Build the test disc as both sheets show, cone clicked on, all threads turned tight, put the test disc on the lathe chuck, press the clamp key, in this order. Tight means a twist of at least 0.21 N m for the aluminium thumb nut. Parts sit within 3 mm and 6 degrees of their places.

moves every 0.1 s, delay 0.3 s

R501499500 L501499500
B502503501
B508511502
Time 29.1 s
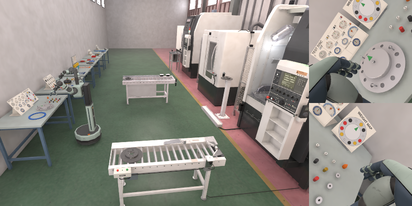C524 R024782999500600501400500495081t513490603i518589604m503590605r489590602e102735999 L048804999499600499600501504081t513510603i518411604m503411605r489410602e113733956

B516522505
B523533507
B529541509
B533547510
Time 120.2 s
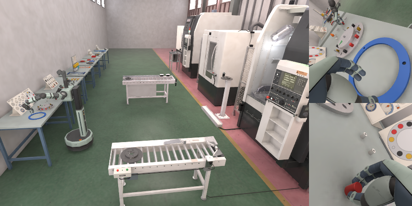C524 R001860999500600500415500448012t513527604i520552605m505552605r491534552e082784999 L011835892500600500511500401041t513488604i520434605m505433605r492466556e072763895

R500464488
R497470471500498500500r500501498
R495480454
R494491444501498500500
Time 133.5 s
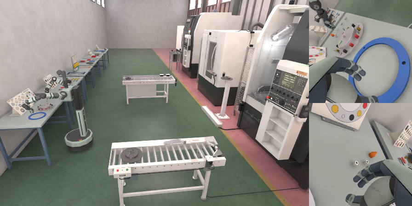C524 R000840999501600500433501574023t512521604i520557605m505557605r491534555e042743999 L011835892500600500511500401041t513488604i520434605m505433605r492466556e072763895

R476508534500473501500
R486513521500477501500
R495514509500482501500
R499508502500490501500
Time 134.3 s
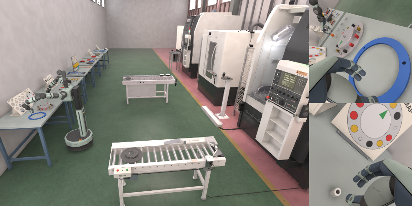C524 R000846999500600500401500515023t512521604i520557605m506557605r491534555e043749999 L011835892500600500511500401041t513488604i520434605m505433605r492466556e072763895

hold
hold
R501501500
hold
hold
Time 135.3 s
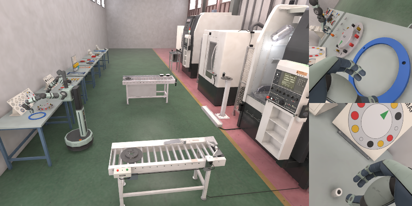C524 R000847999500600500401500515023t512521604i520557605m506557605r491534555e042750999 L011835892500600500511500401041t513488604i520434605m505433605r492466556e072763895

R499521500
R501517501500500500500
R502512501
R501508500
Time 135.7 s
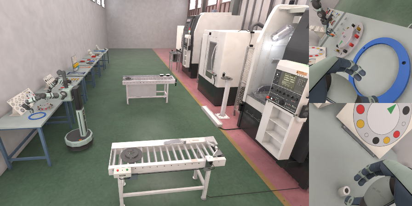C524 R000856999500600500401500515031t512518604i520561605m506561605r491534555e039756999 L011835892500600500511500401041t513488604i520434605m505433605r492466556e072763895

R501504500
hold
hold
R501499501
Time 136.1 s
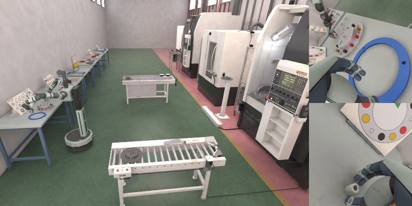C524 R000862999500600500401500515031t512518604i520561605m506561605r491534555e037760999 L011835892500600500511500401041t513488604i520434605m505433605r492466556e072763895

R501499501t500501500i500498500m500498500
R501500501t500505500i500495500m500495500
R502501500i500495500
Ri500495500m500495500
Rt500503500i500495500m500495500
Rt500503500i500495500m500495500
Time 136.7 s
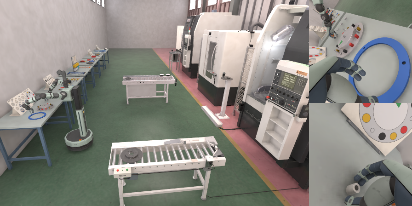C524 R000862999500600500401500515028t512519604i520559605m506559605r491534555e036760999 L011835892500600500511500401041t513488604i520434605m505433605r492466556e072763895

Rt500503500i500494500m500495500
Rt500504500i500494500m500495500
R501499501t500504500m500495500
R501495501t500503499i500498499m499499499
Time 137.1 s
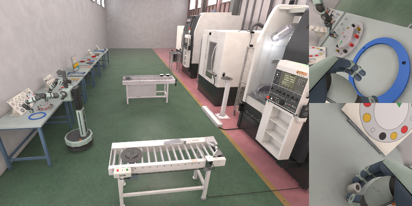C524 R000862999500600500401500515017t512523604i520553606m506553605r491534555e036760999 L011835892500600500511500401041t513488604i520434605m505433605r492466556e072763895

R501490501500499500500t501509497i499496498m499497498r500500498
R501481501500495500500t502516495i498493497m499494497
R501473499500491500500t502516495i498492497m500493497r500500497
R502465493500487500500t502516495i498490497m500493497e513481508
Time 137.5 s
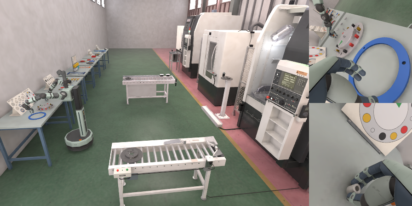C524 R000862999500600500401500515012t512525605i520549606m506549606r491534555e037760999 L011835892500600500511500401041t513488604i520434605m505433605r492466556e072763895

R503462483500483500500r500500498
R503472463499482500500r500500498
R504485445500482500500i498490496r500500498
R504495436500483500500
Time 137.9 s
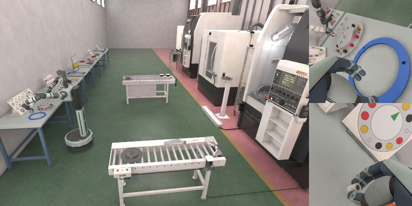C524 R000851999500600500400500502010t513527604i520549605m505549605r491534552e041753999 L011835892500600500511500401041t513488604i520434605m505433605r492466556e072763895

R504498433500483500500r500501498
R504500434500482500500
R504499435499482500500
R505499435499482500500r500501498
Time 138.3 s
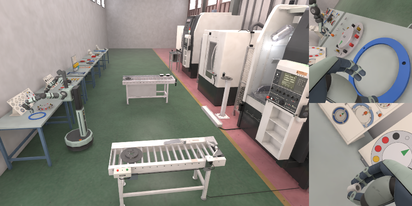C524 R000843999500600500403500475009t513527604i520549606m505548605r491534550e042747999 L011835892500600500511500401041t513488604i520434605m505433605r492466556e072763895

R505499436500482500500
R505500440500483500500
R504499447499483500500
R503500457499485500500
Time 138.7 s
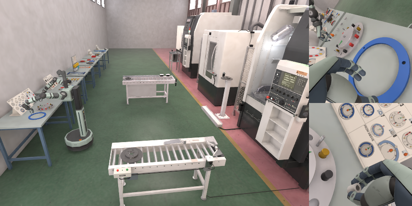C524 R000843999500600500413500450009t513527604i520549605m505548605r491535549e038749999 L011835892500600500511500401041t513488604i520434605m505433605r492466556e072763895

R503501466500489500500
R502505478500494500500
R502507488
R502505496499500501500
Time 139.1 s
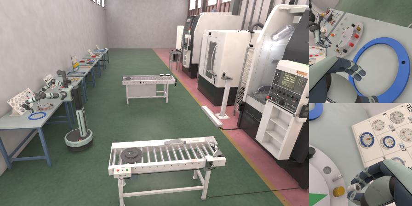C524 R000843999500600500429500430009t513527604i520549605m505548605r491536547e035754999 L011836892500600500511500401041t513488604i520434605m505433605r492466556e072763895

hold
hold
hold
hold
